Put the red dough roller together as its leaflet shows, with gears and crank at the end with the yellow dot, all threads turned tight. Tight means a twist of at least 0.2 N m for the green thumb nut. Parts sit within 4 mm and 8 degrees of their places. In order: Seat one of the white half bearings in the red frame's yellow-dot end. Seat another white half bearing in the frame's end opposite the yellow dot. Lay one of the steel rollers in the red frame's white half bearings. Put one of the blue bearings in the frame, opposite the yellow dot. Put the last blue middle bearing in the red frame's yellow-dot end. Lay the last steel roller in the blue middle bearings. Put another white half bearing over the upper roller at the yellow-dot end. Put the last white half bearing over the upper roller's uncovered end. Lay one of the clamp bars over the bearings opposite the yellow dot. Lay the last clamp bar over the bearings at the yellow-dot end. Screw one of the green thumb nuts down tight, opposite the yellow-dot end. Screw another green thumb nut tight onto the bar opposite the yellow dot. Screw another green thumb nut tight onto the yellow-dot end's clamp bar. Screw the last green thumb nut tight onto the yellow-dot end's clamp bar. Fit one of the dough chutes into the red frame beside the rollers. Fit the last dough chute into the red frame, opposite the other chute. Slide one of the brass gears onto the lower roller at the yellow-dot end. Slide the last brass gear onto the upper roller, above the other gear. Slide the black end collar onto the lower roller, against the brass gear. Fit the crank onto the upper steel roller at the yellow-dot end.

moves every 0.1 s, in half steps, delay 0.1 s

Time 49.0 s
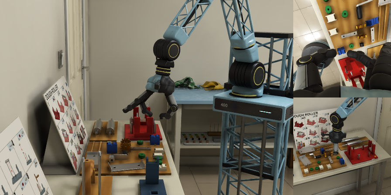C513 R509604614486599494405488530028t500472658i530621660m500524660r470622659e586456671

R510508429506552502500t500501500i500503497m500498500r500502498e505522433
R510508426506554502500i500505496m500502501r500504496
R510510426506554502500r500505496
R514508424506554499500
R511508425506554499500r500503497
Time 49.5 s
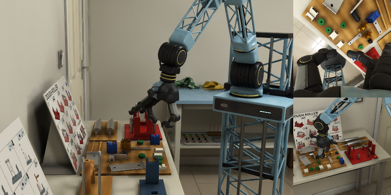C513 R512606596485599507430484570026t500474658i530624658m500523660r470623658e588462652

R507510424506554499500
R509512424506552499500
R510516422504550498500
R509522424504546498500
R509530428504542498500
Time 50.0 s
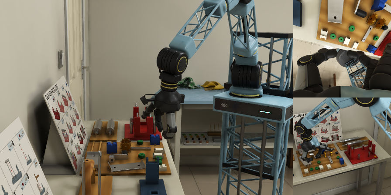C513 R514609576492598518471481594026t500474658i530625657m500524660r470625657e588474632

R507540437502532497500
R507548449501524498500
R505554465500516500500
R503556478500510500500
R501546491
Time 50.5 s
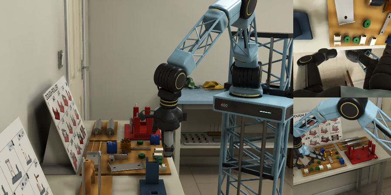C513 R517621562498598521494478597026t500474658i530625657m500524660r470625657e586488617

R500534497
R502520501
R500510500
R500504500
hold
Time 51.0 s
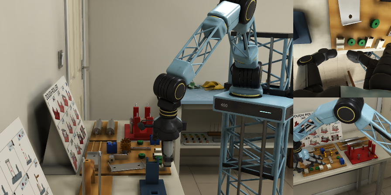C513 R517628562499598521495479598026t500474658i530625657m500524660r470625657e584492613

hold
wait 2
R497508500
R496516502498500499500
R496524502
R498524503
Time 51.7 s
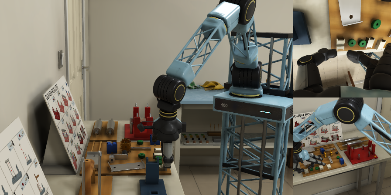C513 R516629562499598521495479598026t500474658i530625657m500524660r470625657e584493613

R499520502
R500514500
hold
R500502500
Rt500502500m500498500e495498504
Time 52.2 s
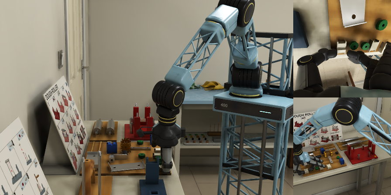C513 R516634562499598521495479598026t500474658i530625657m500524660r470625657e582495612

Rt500505500m500495500
hold
Rt500504500m500495500
Rt500499500m500499500
Rt500501499i500498502m500496498r500498502
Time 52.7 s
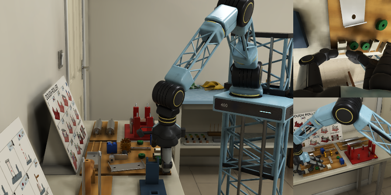C513 R516634562499598521495479598019t500478658i530625657m500520660r470625657e582495612

Rt500501498i500495504m500495497r500494505
Rt500503498i500495505m500495498r500493506
Ri500495504m500494498r500493506
Rt500504499i500493506r500492506
Rt500504498i500493505m500493497r500493505
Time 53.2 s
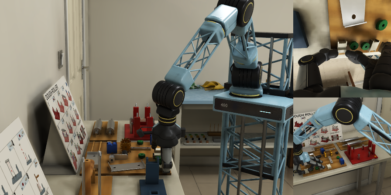C513 R516634562499598521495479598018t500477658i530619662m500519660r470618663e582495612

R500498500t500505498i500494505m500492497r500494504
R499486502m500491496r500493504
R499472504t500506498i500495503m500490496r500493504
R497462518t500507497i500498501m500489495r500492505
R493460534t500508497i500499501r500492504
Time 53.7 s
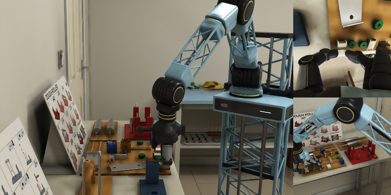C513 R516631562499598520495480598018t500477658i530612668m500519660r470607670e582494613

R488458560t500508496i500502498m500488494r500492504
R484460579
R484462593i500501499r500496502
R483464598
R482464599
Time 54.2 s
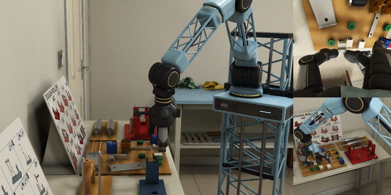C513 R512620581499598520495480598018t500478658i530604673m500519660r470597675e584482624

R482464599r500498501
R482466599
R482466599
R482466599e499462560
R482464599
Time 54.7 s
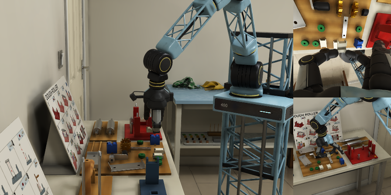C513 R508611607499598520495480598018t500478658i530603673m500519660r470595676e584470639

R482464599
R482466599
R482468599501500498500
R480468598
R483478591
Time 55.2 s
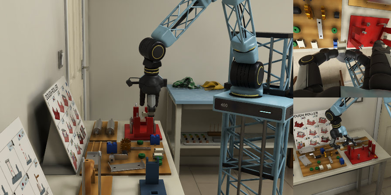C513 R503602633500598520494480598018t500478658i530603673m500519660r470595676e585462655

R486492580
R488512562
R492528543
R497536522
R499534509
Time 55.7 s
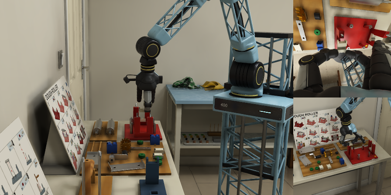C513 R500604650500598520494480598018t500478658i530603673m500519660r470595676e584459662

R499524502
R501512498
R501504498
R500502500
hold
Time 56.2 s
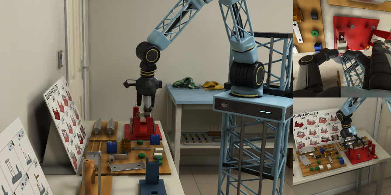C513 R500608651500598520494480598018t500478658i530603673m500519660r470595676e581461659

hold
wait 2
R502504501502500501500
R503508500
R503510500
R500510500
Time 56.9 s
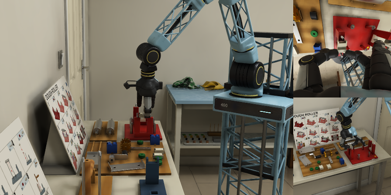C513 R500609651499598521494479598018t500478658i530603673m500519660r470595676e581461659

R499510502
R500510500
R500510500
R500510500
R500512500
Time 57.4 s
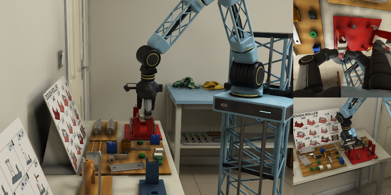C513 R500612651499598521495479598018t500478658i530603673m500519660r470595676e580462657

R500512500
R500510500
R500510500
R500512500
R500512500
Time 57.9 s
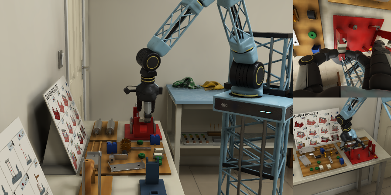C513 R500615651499598521495479598018t500478658i530603673m500519660r470595676e578464656

R500510500
R500510500
R500512500
R500512500
R500512500
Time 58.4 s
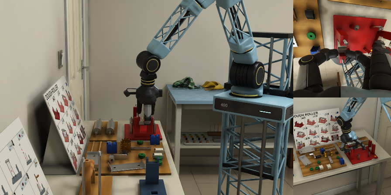C513 R500618651499598521495479598018t500478658i530603673m500519660r470595676e577465655

R500512500
R500512500
R500512500
R500512500
R501512498
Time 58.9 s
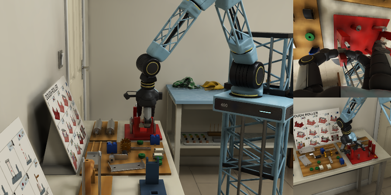C513 R500621651499598521495479598018t500478658i530603673m500519660r470595676e575466653

R500510497
R498510499
R500512500
R500512500
R500512497
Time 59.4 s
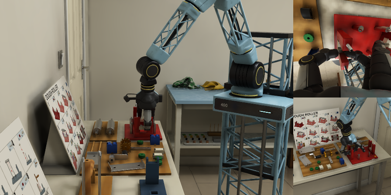C513 R500624651499598521495479598018t500478658i530603673m500519660r470595676e574468652

R500510497
R501512498
R500512500
R500512500
R500508497t500504499i500503499m500493497
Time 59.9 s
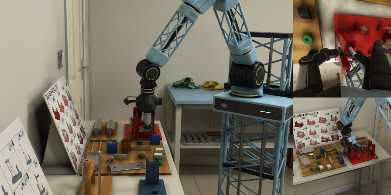C513 R500627651499598521495479598018t500478658i530603673m500519661r470595676e572469651

R500504497t500501500i500501500m500499500
Rt500499500m500501500
R500502500t500498500
Rm500501500
Rt500498500i500502499m500501500r500502499
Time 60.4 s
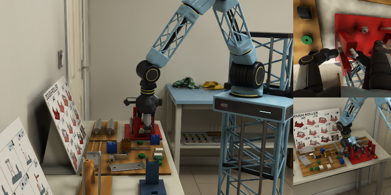C513 R500628651499598521495479598020t500477658i530602674m500521661r470595676e572470650

Rt500497500i500504498m500503500r500504498
Rm500503500
Ri500507495r500510495
Ri500508495m500500499r500515491
Ri500514490r500516490
Ri500512492r500515490
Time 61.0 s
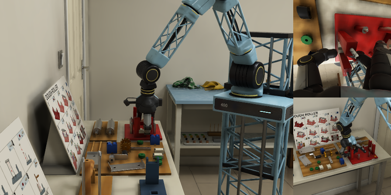C513 R500628651499598521495479598026t500474658i530607671m500523660r470608669e571470650

Rt500501500i500507495r500511492
Ri500509492r500508494
Ri500508493r500505496
R500492500
R500478500r500501499e509486516
